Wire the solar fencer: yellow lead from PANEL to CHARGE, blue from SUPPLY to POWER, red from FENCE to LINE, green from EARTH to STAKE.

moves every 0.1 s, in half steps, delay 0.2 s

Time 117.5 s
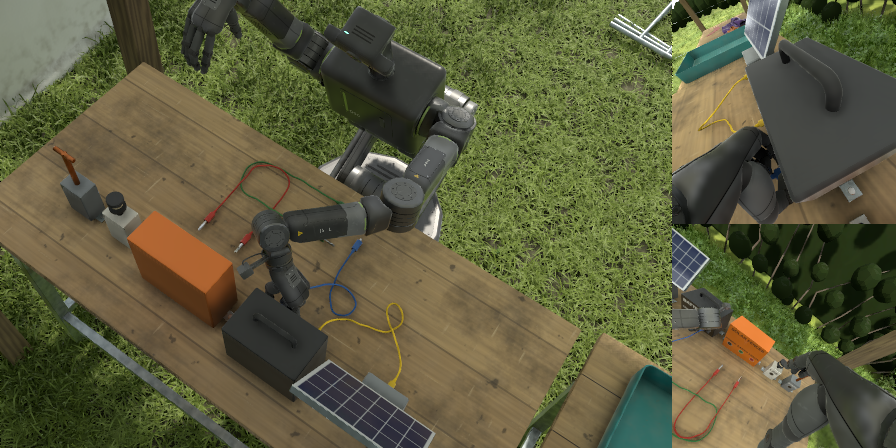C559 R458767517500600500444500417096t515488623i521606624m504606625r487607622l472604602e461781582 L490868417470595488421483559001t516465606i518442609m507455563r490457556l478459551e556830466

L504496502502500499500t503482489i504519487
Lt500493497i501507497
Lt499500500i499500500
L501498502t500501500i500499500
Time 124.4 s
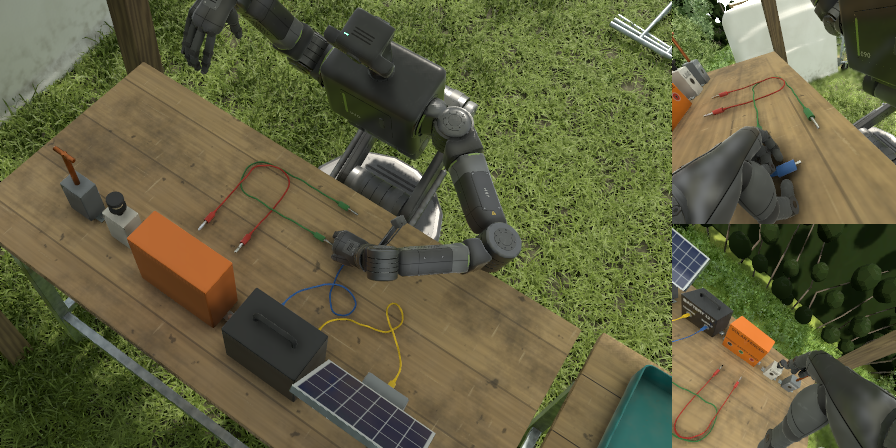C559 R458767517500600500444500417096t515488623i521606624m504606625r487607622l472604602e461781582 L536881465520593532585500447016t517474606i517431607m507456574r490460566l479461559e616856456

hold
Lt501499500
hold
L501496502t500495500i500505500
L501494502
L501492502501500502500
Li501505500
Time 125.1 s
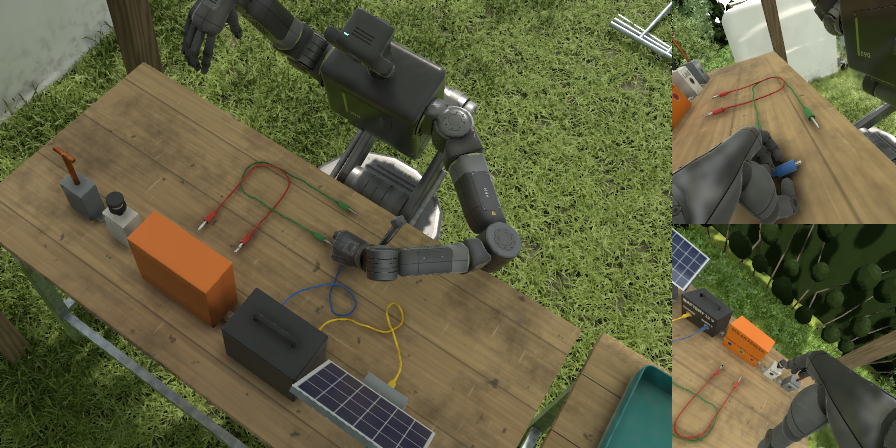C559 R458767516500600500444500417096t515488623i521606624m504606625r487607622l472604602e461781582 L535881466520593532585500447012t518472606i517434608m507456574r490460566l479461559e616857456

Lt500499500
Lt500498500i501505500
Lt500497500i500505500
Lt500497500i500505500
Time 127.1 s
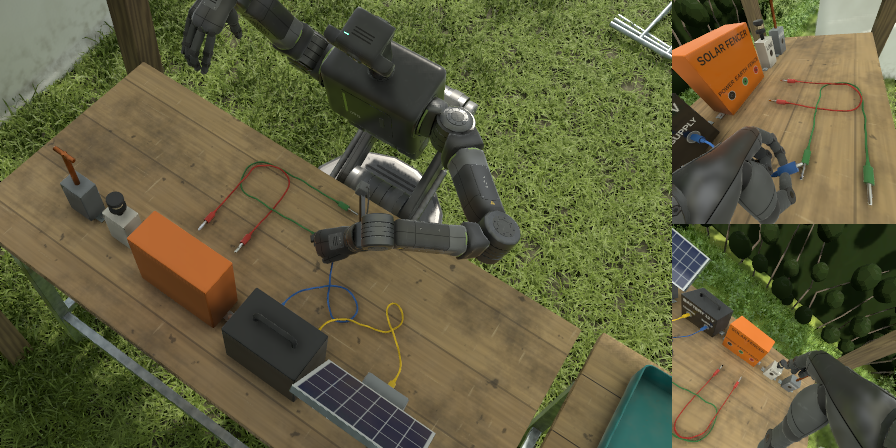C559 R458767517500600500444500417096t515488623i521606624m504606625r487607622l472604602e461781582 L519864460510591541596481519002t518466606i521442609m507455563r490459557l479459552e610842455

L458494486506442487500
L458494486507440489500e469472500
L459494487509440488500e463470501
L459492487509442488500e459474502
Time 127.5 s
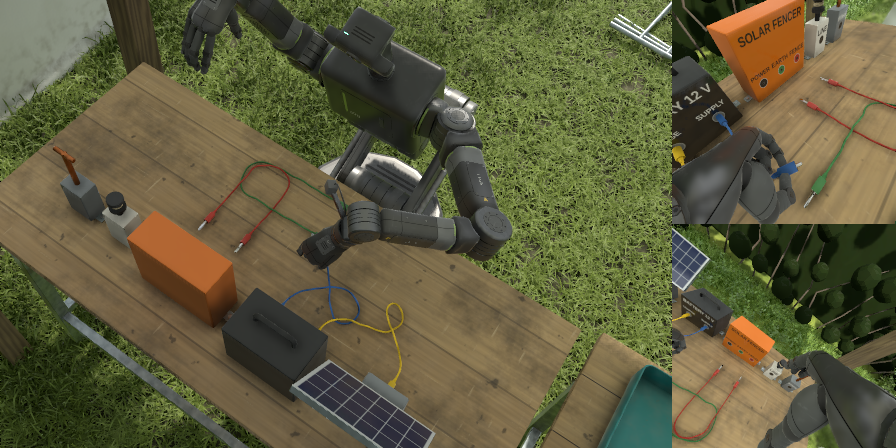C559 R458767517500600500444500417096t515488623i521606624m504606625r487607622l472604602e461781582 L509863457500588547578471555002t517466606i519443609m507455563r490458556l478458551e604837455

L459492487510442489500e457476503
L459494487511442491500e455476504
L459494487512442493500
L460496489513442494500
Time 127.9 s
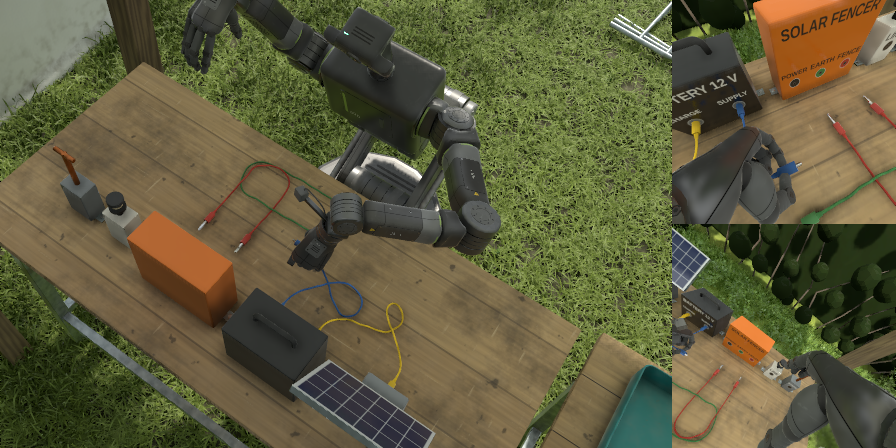C559 R458767517500600500444500417096t515488623i521606624m504606625r487607622l472604602e461781582 L502862455489586551552462576002t517466606i519443609m507455563r490458556l478458551e598833455

L460498492514442496500
L461498494514440496500
L460500496513440499500
L461502498514442501500e459488509
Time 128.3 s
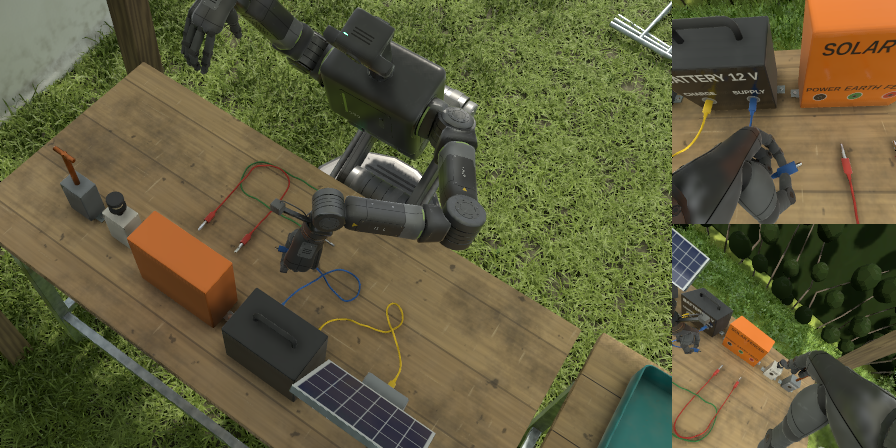C559 R458767517500600500444500417096t515488623i521606624m504606625r487607622l472604602e461781582 L492861452471581551517452586002t517466606i519443609m507455563r490458556l478458551e589829456

L462506500514442501500e460488511
L463508504514442503500
L461512510513440506500
L462516511513440506500
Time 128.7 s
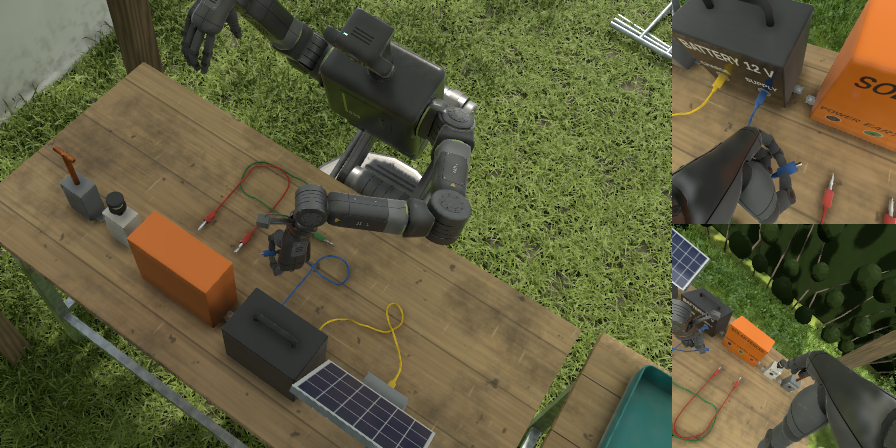C559 R458767517500600500444500417096t515488623i521606624m504606625r487607622l472604602e461781582 L482862451449576541478443579002t517466606i519443609m507455563r490458556l478458551e579826458

L461516510513442506500
L461516510512442509500t503489495r500499500
L461514505510446508500e462500514
L461510494507454507500
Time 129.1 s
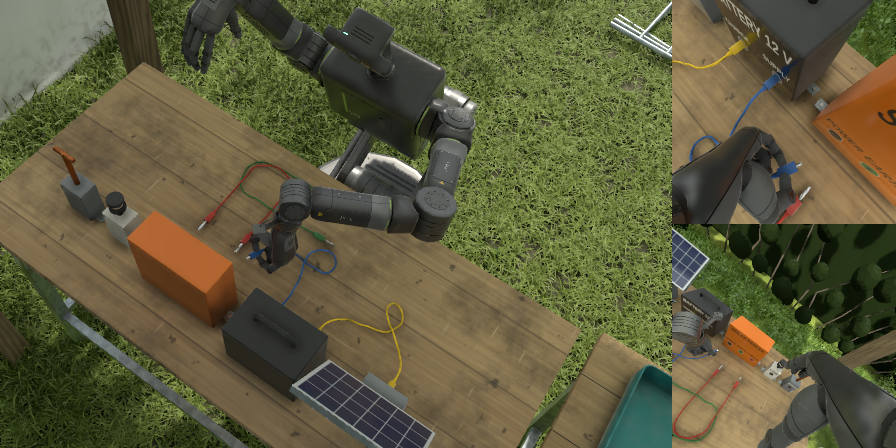C559 R458767517500600500444500417096t515488623i521606624m504606625r487607622l472604602e461781582 L475865452434571526455435561002t517466606i519443609m507455563r490458556l478458551e573827460

L466504483504466507500
L475504478502478503500
L486500481501488502500
L493498488
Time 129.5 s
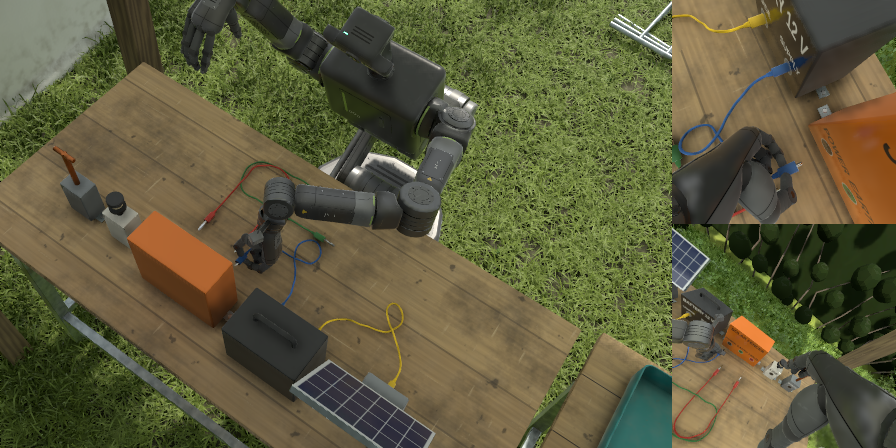C559 R458767517500600500444500417096t515488623i521606624m504606625r487607622l472604602e461781582 L466868450426567509443430543002t519466607i519443608m507455563r490457556l478458551e565827463

L497496495
hold
L502496499
L502498499
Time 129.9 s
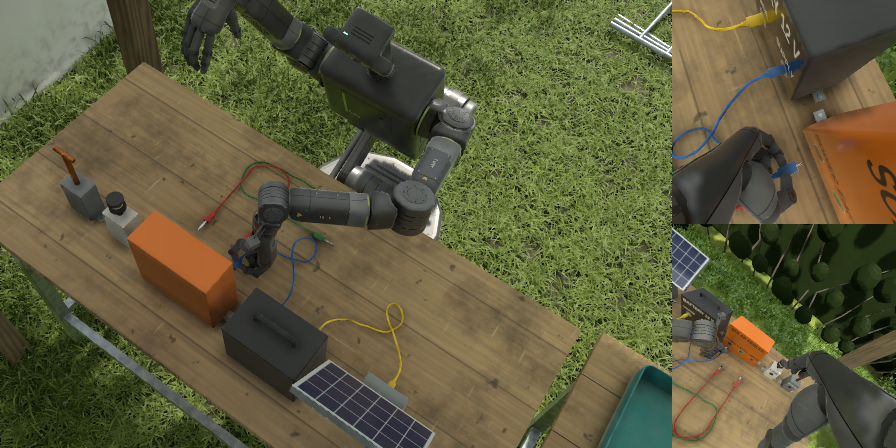C559 R458767517500600500444500417096t515488623i521606624m504606625r487607622l472604602e461781582 L464868447425566506441430541002t519466607i519443608m507455563r490457556l478458551e562828464

L502498499
hold
hold
hold
hold
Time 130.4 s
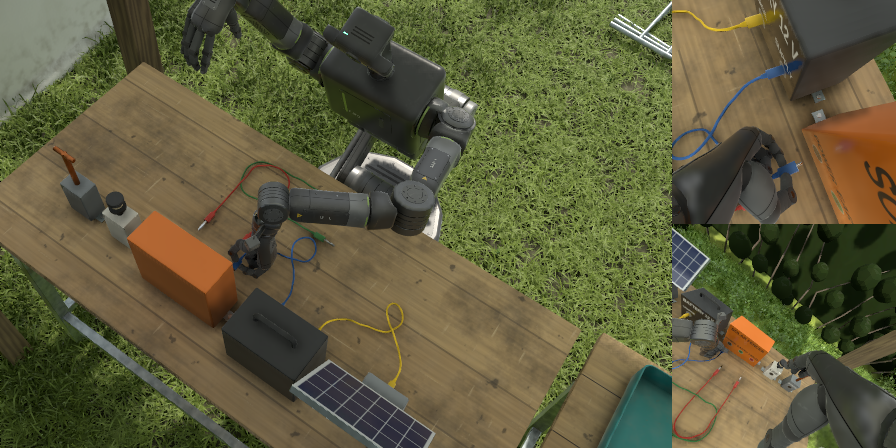C559 R458767517500600500444500417096t515488623i521606624m504606625r487607622l472604602e461781582 L464868447425566506441430541002t519466607i519443608m507455563r490457556l478458551e562828464

hold
L504496500
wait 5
L499498494502502499500
L496498486503506498500
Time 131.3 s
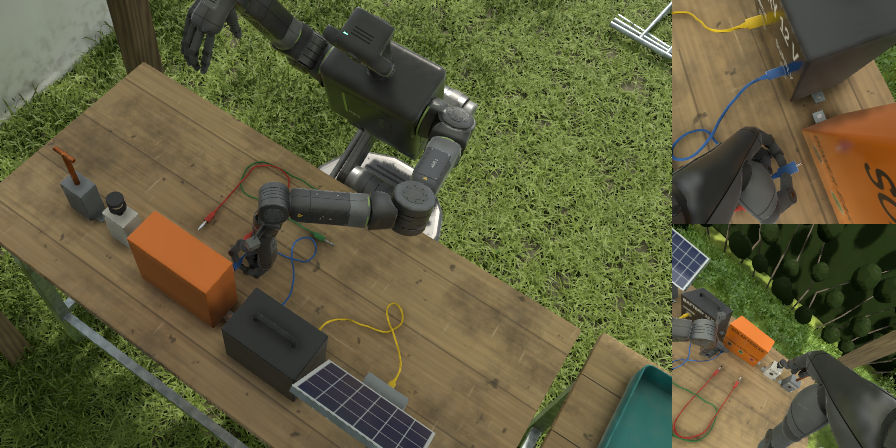C559 R458767517500600500444500417096t515488623i521606624m504606625r487607622l472604602e461781582 L465867447425566506441430541002t519466607i519443608m507455563r490457556l478458551e562828464

L494498483505506497500
L495498484505506497500
L495498489
L496498490502504499500
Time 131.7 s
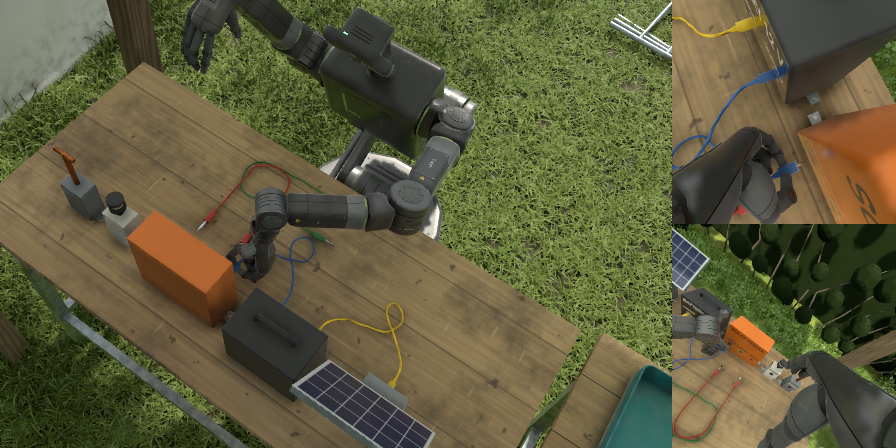C559 R458767517500600500444500417096t515488623i521606624m504606625r487607622l472604602e461781582 L463868444427568511441430541002t519466607i519443608m507455563r490457556l478458551e559829465

L496496490
L496496490
L495498491
L494498490
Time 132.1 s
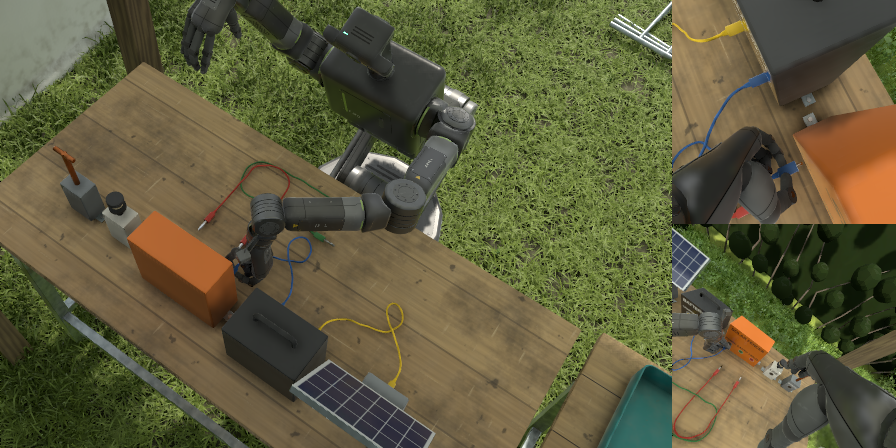C559 R458767517500600500444500417096t515488623i521606624m504606625r487607622l472604602e461781582 L462868442428568513442430542002t519466607i519443608m507455563r490457556l478458551e557829466

L494498490
L494496490t501488494i502513491
L493496488t501485492i503516488
L492498486t502483491i504518487
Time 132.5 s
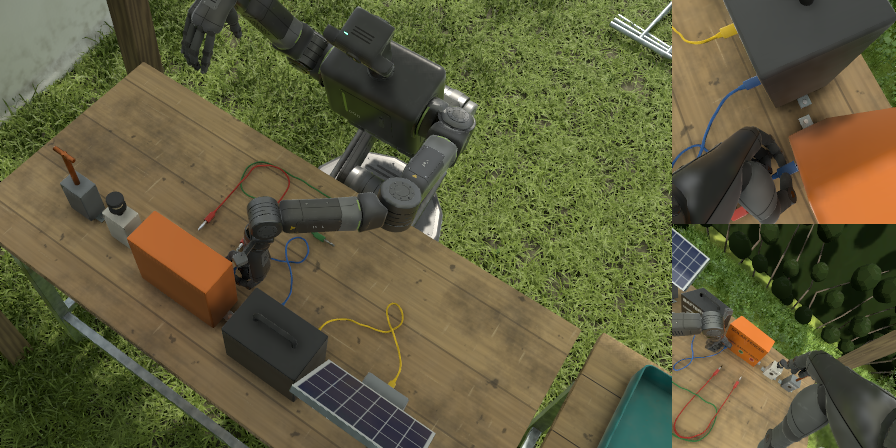C559 R458767517500600500444500417096t515488623i521606624m504606625r487607622l472604602e461781582 L461868440428568513442430541002t518466606i519443608m507455563r490457556l478458551e555830467

L489498486t503481489i504520485
L489498486t504478487i505522483
Lt505476485i506523480
Lt505476484i506523482
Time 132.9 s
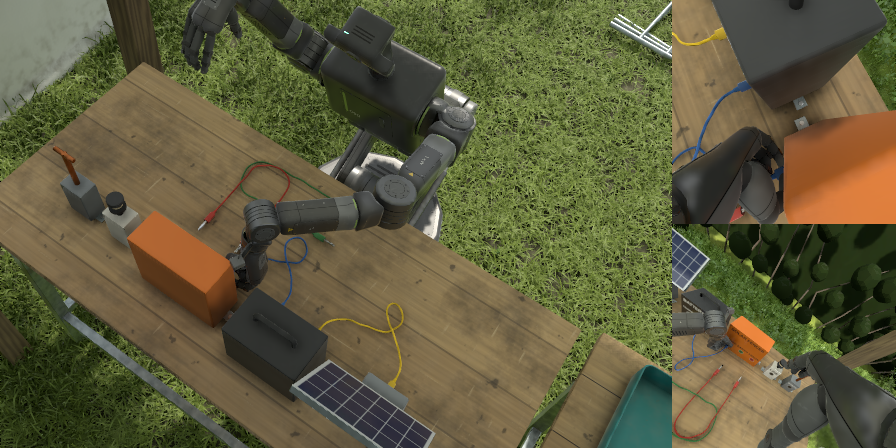C559 R458767517500600500444500417096t515488623i521606624m504606625r487607622l472604602e461781582 L459868438428568513442430541002t516466606i518443608m507455563r490457556l478458551e552830469

hold
hold
L500496496
L501496497
L506496501
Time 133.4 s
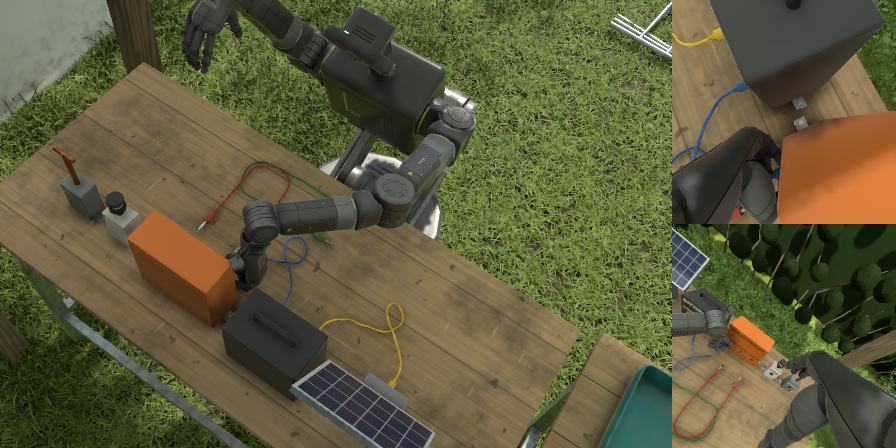C559 R458767517500600500444500417096t515488623i521606624m504606625r487607622l472604602e461781582 L459868438428568513442430541002t516465606i518442609m507455563r490457556l478458551e551831469

L508496505
hold
Lt503483489i504518488
Lt501494497i501507497
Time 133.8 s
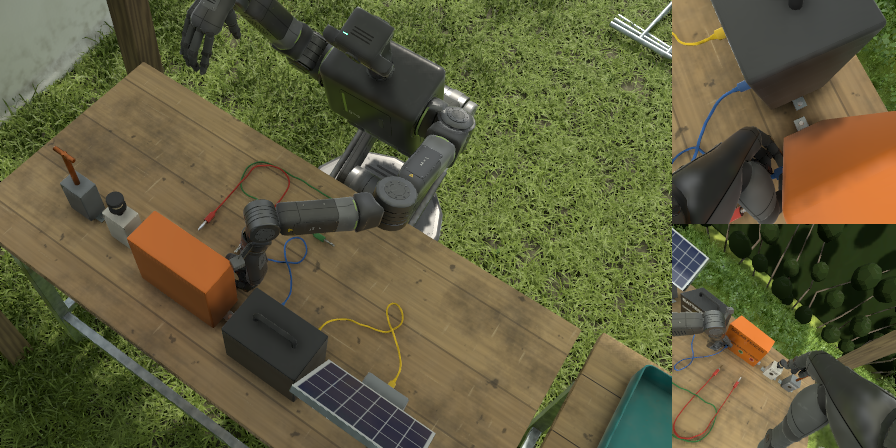C559 R457767516500600500444500417096t515488623i521606624m504606625r487607622l472604602e461781582 L459868438428568513442430542002t516465606i518442609m507455563r490457556l478458551e553830468

L504496502t500501500i500499500
hold
L501498502t500502500i500498500
Lt500503500i500498500
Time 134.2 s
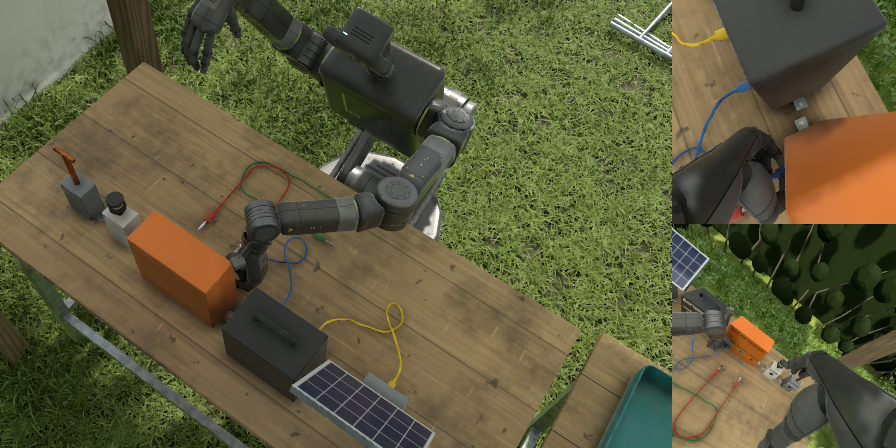C559 R458767517500600500444500417096t515488623i521606624m504606625r487607622l472604602e461781582 L460867438428568513442430542003t517466607i518441609m507455563r490457556l478458551e553830468

Lt499506501i499493499m500500502r500501501l500501501
L503498501t500509501i499490498m500501505r500500503
Lt500505500i499493499m500500506r500501504l501502505
Lm500500506r500503505l501501504
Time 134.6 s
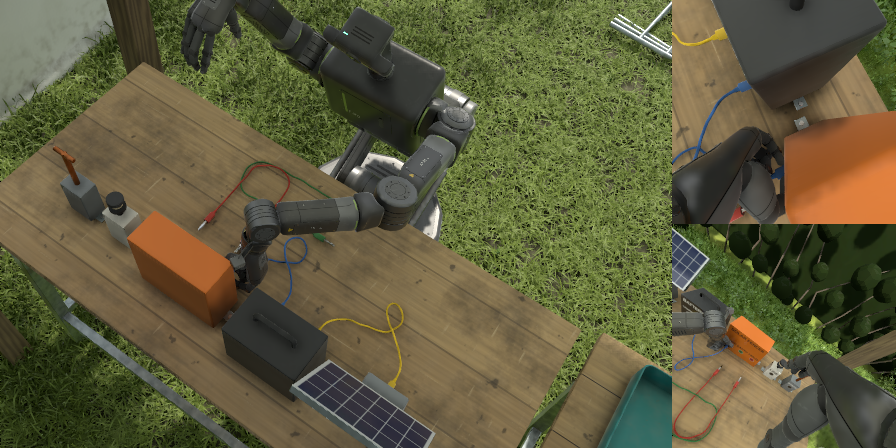C559 R458767517500600500444500417096t515488623i521606624m504606625r487607622l472604602e461781582 L460868438428568513442430542010t516471607i518436608m507455564r490457556l478459551e553830468

Rm500499500 Lt501499499m500500506r500502506
Ri498500500m500485500r500492501l500499501 Li500501500l501501503
Ri496500500m500453485r500462496l502480507 Lm500501503r500499503
Ri495500500m501445465r502437471l505448498 Lr500500502l500501503
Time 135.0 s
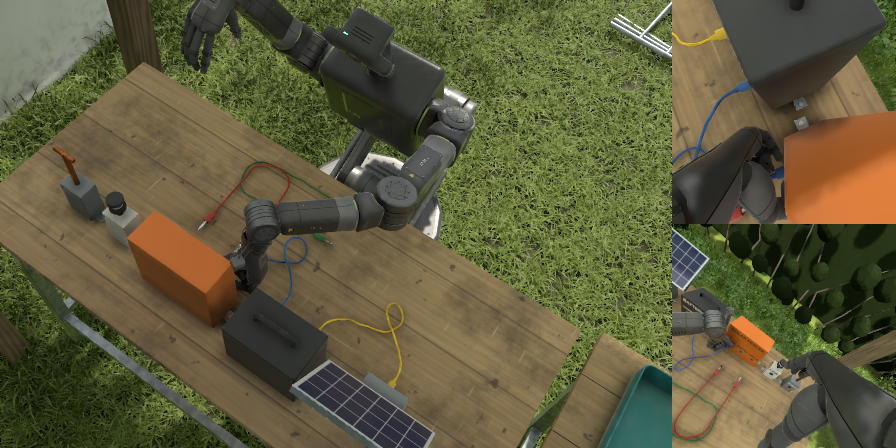C559 R458767517500600500444500417096t515488623i521606624m504603625r487605622l472604602e461781582 L460868438428568513442430542016t517475606i517431608m507456573r490460564l479461556e553830468

Rm502458453r502446450l507437471
Ri498500500m502482464r502473451l505458452
Rr501495473l502486464 Lr500500501
Rl500500482 Ll500499501
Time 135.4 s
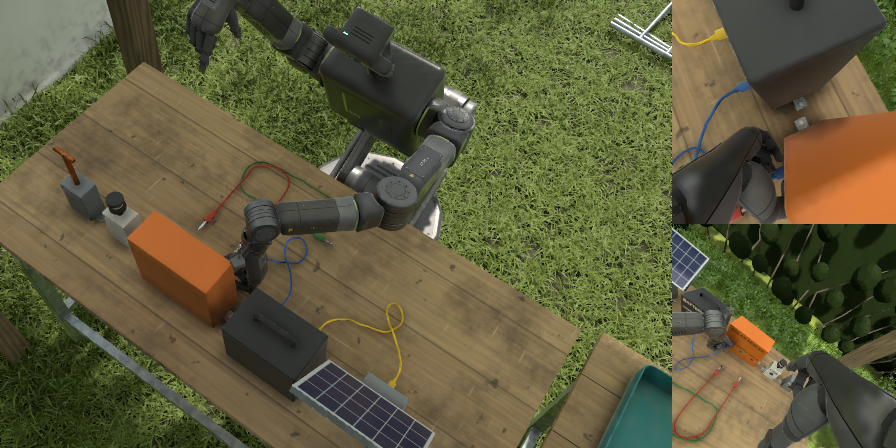C559 R458767517500600500444500417072t515488623i516604624m505546585r489541584l478543589e461781582 L460868438428568513442430542015t517474606i517432608m507457574r490460566l479462559e553830468

Rr500501497l500501495
R503504501500502500500t500505501i500495501l501501496 L508494502
R502514499499508498500t500511501i500489501 L515486502
R501530494498516497500t500512501i500489501 L530476503e526482489
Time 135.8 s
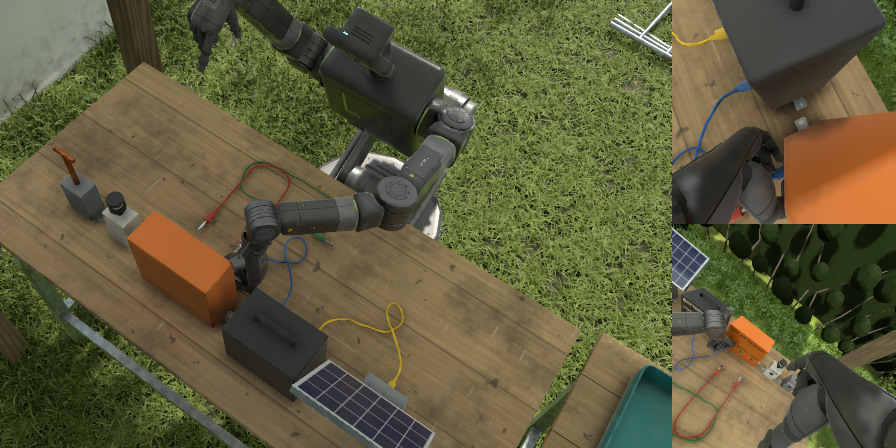C559 R458767517500600500444500417071t515488623i516605624m506543575r490540567l478538561e461781582 L460868438428568513442430542015t517474606i517432608m507457574r490460566l478461560e553830468

R499548491495524496500t500511500i499488496 L545464505499500498500
R499568487494532494500t500510494i500487487 L561450507497502495500
R498586485493540493500t500512487i501486483 L575442510492508491500
R497596483493544493500t500511483i501489487 L583436512486514485500
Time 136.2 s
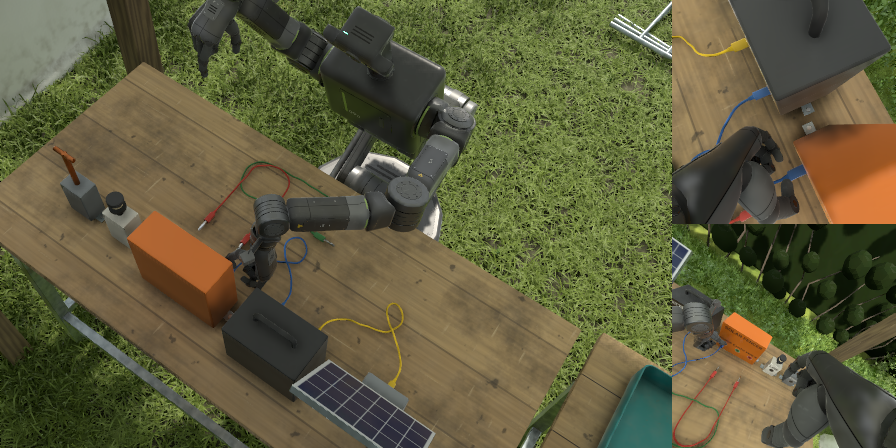C559 R457775515502600498433500425049t515502624i515589623m506543575r490541566l479539560e456783584 L466862439428569513441431542015t517474606i517432608m507457574r490460566l478461560e559827466

R496600482491546494500t501509487i501490494 L588434514482518478500
R496598482490548495500t501511494i501491499 L588432516478520476500
R496600482490548495500t501511498i501495500e477526500 L588432516475520475500e554450507
R497602483488548496500t500505499i500497500 L588434516475520478500e557450509
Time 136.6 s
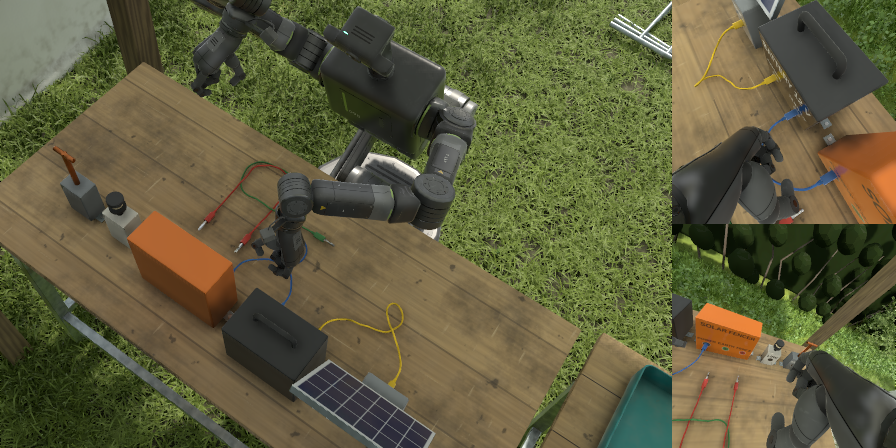C559 R456797510505599490412500453024t516518607i517572608m506543575r490541566l479539560e446792587 L485849442440579511439445557015t517474606i517432608m507457574r490460566l478461560e574817463

R498600482488548496500 L589434518475520478500e560452513
R498600482488548496500t500499500 L589434518473522479500e566446520
R497600480487548498500i500499500 L589434518471522480500e569448523
R497600483488548500500i500497499m500500499 L587436519472520482500e572460521
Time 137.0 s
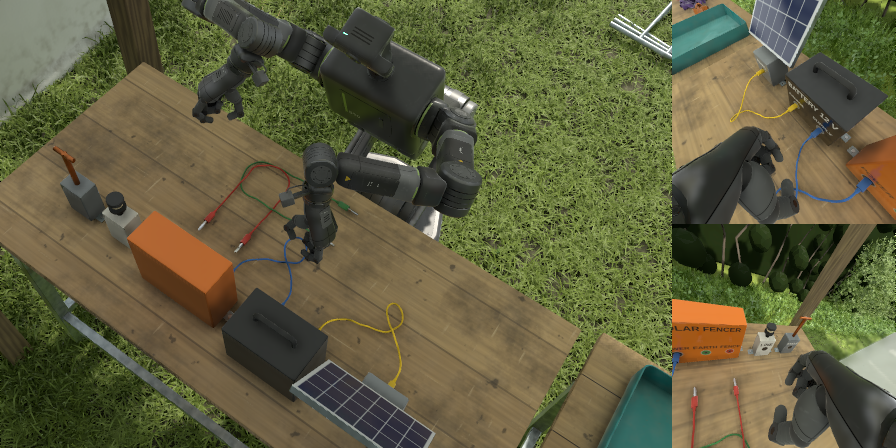C559 R455816507504598481402500481018t516523606i517569608m506543575r490541566l479539560e443795587 L501837444452587504440464572015t517474606i517432608m507457574r490460566l478461560e583809465

R498600482488548500500t501510497i502489496m500500497r500500498l500500498 L586438517473520484500e568472519
R497602480488548500500t500502499i500498499m500500499r501500500l500499500e509506457 L579442517474520485500
R496600479488548503500t500501500i499503501m500500501l500500501e514502451 L568450515477516489500
R493596474489546505500i499506502r500500501l500500501e522498444 L554460511481512493500
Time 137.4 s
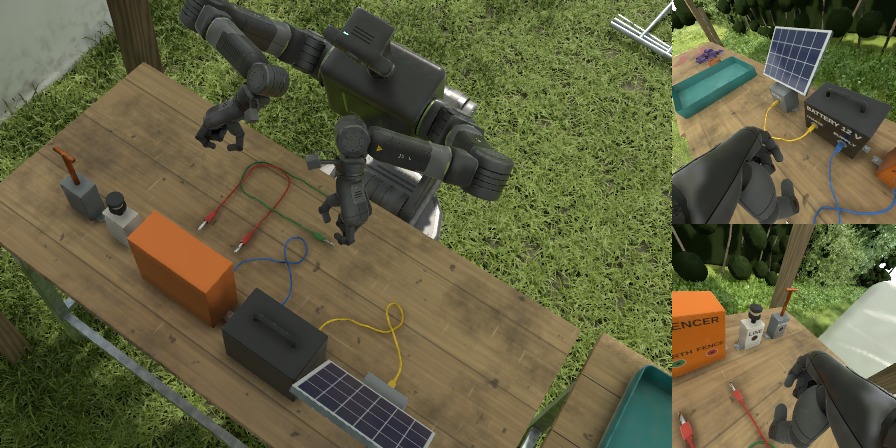C559 R454837503496596473401500514010t517528605i518562606m506543573r490541565l479539559e441799580 L519825447462592492449486585015t517474606i517432608m507457574r490460566l478461560e598800469

R489592467490540504500e524506436 L539472509487508494500
R486582462492534503500e518518435 L520484506492506495500
R483568461494526501500e513526440
R484550467497518502500 L502496503
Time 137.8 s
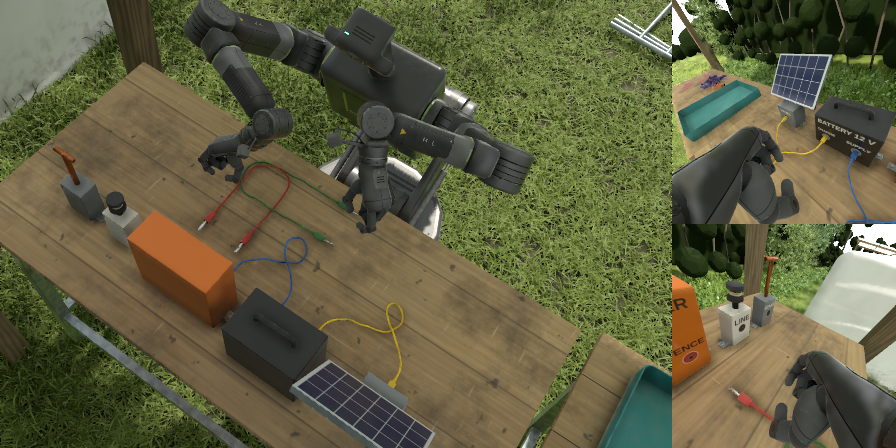C559 R452857496485594469410499543014t517526606i517568607m506543574r490540566l479539560e445799569 L530818449466593484456500590015t517474606i517432608m507457574r490460566l478461560e609798472

R488532477497510502500
R494514487497506502500
R498504497
L499498503
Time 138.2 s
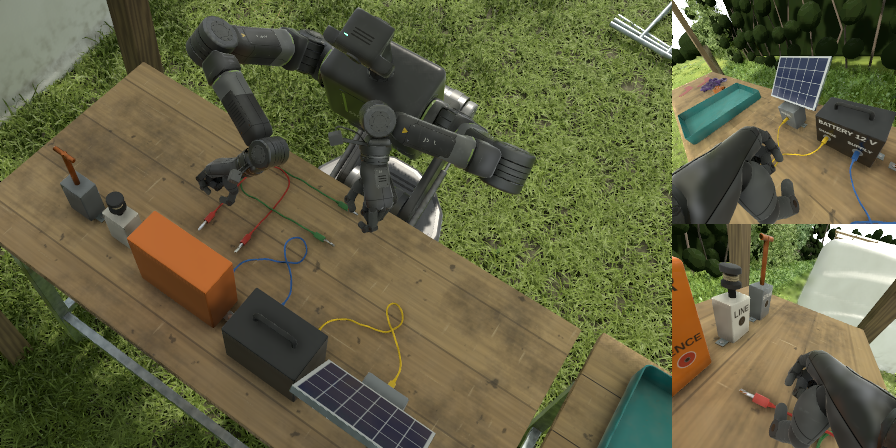C559 R449867490480593469416500554014t517526606i517568607m506543574r490540566l478539560e447804559 L530818449467593484457500590015t517474606i517432608m507457574r490460566l478461560e610798472

hold
hold
hold
hold
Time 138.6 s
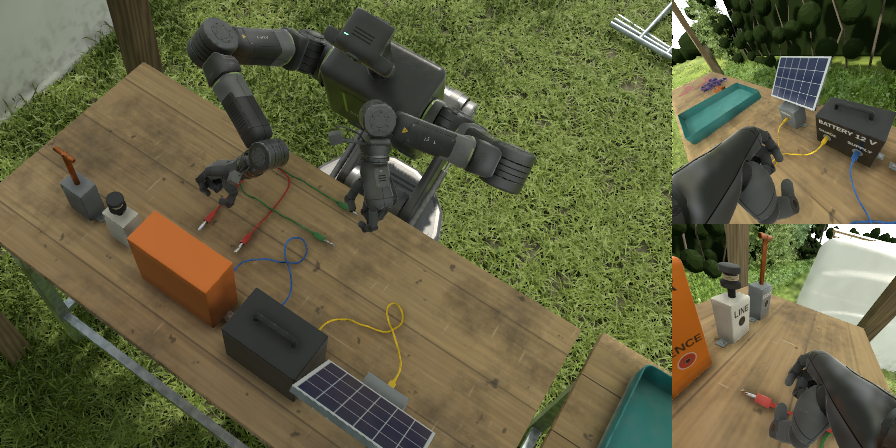C559 R448867489479593469416500554014t517526606i517568607m506543574r490540566l478539560e447805558 L530818449467593484457500590015t517474606i517432608m507457574r490460566l478461560e609798472

R502496503 L498496504
R502494503
hold
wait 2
R497506499
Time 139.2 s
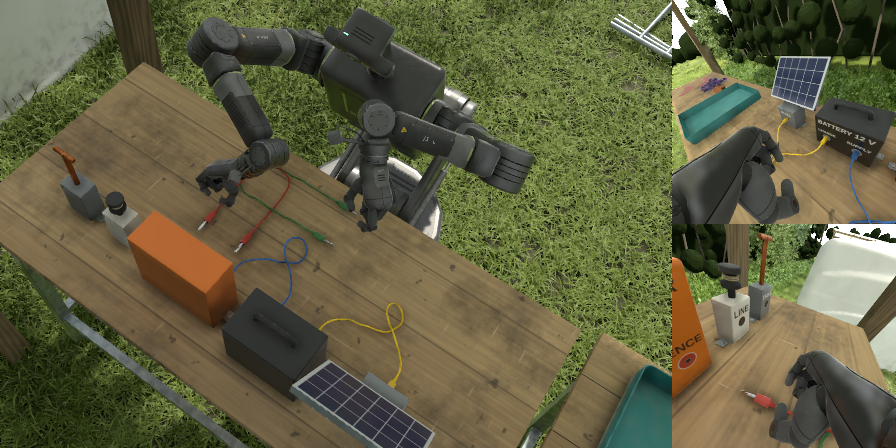C559 R449867489479593469416500554014t517526606i517568607m506543574r490540566l478539560e447804558 L530818449467593484457500590015t517474606i517432608m507457574r490460566l478461560e609798473

R496516498
R493532493501500497500
R491542489
R490546487
R490544487
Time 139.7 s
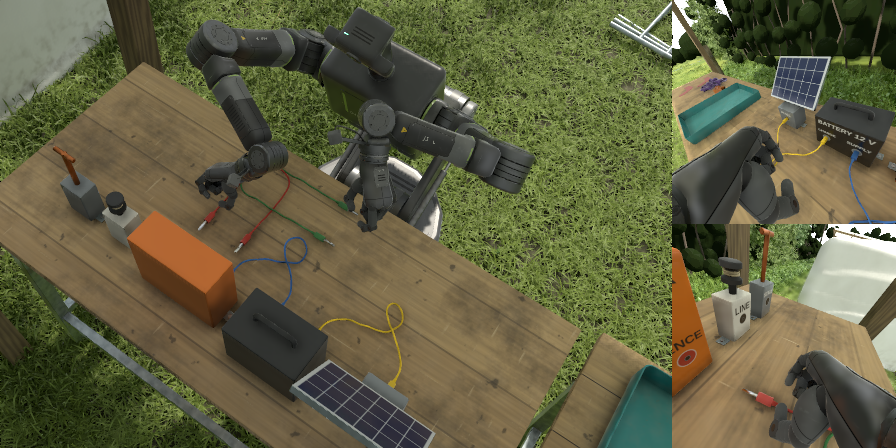C559 R448870488480593469416500554014t517526606i517568607m506543574r490540566l478539560e447806557 L530818449467593484457500590015t517474606i517432608m507457574r490460566l478461560e609798472

R491534489
R494524494
hold
R500502500
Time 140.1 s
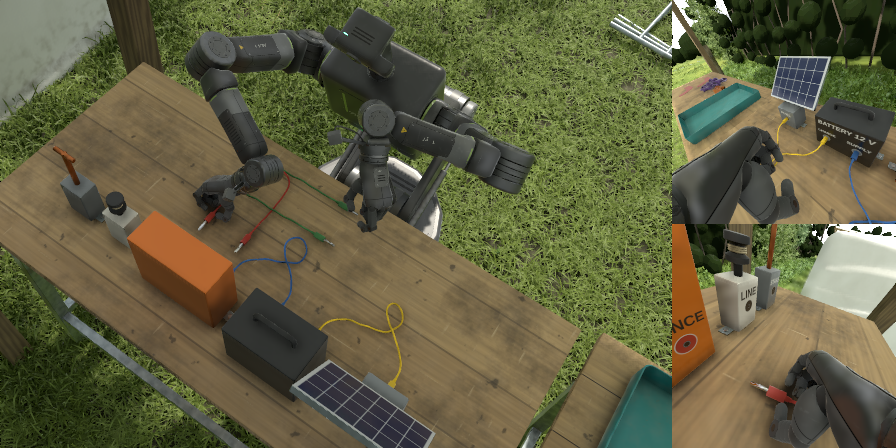C559 R446879485480593469416500554014t517526606i517568607m506543574r490540566l478539560e446811554 L530818449467593484457500590015t517474606i517432608m507457574r490460566l478461560e609798472

hold
hold
R499498503
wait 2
R499496503t501505500i501495500
R499494503499502503500
hold
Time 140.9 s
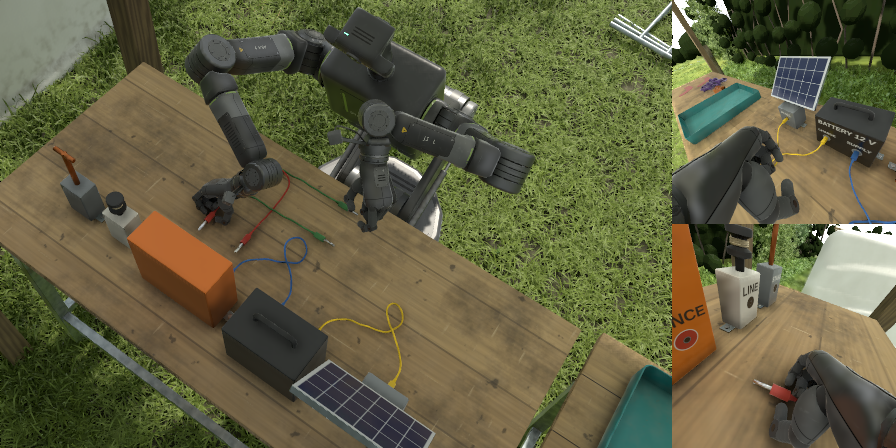C559 R445881485480593469416500554014t517526606i517568607m506543574r490540566l478539560e446812553 L530818449467593484457500590015t517474606i517432608m507457574r490460566l478461560e609798472

Ri500495500
R500498500t500501500
Rt500502500i500495500
Rt500503500i501495500
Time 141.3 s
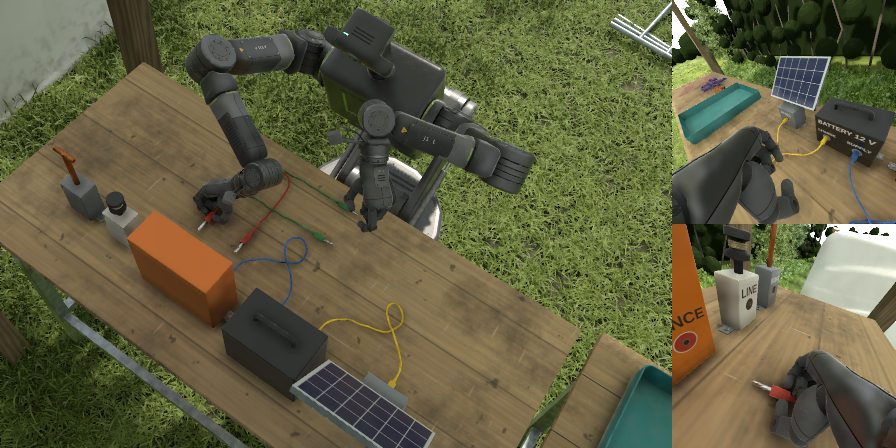C559 R445880485479593469417500555007t518531606i518562607m506543574r490540566l478539560e446812553 L530818449467593484457500590015t517474606i517432608m507457574r490460566l478461560e609798472

Rt500504500i500498500
Rt501508496i502492495m500500498r500500499l500500499
R501496502t502517490i503484489m500500497r500500497l501500497
R499486503t503523484i505478483m500500497
